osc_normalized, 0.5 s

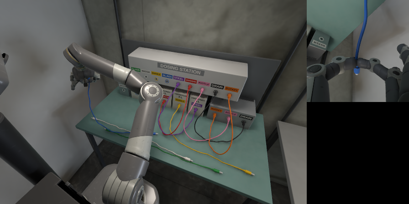R 438 567 1120, 33 41 -85, -72 69 6, 0, tips 0 -13 159, 30 94 177, 0 7 161, -30 95 176. Base. Camera -73 -213 1648, 65 40 -65, 50 -86 -2

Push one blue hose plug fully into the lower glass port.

[0.522, -0.153, -0.444, -0.050, 0.052, -0.399, 1.00, 0.000, 0.030, -0.023, 0.000, -0.009, 0.001, 0.000, -0.053, -0.046, 0.000, -0.017, 0.008, 0.000, 0.000, 0.000]
